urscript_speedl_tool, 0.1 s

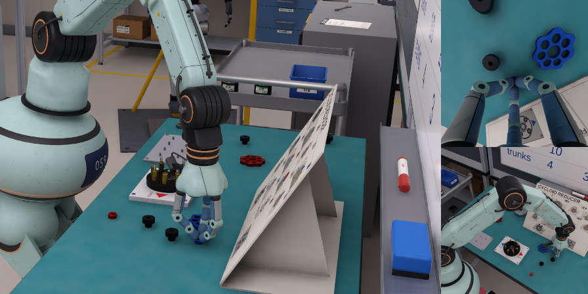R -9 636 1253, 0 100 0, 98 0 22, 4, tips 0 -9 145, 9 5 145, -9 5 145. Base. Camera 656, 2 34 94, 100 -5 0

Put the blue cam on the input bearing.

speedl(in_tool([0.041, -0.002, -0.080, 0.00, 0.00, 0.00]), a=5)
rq_move(255)
set_thumb([0.000, 0.010, -0.010])
set_index([-0.010, 0.000, -0.010])
set_middle([0.010, -0.010, -0.010])
set_base([0.000, 0.000, 0.00])
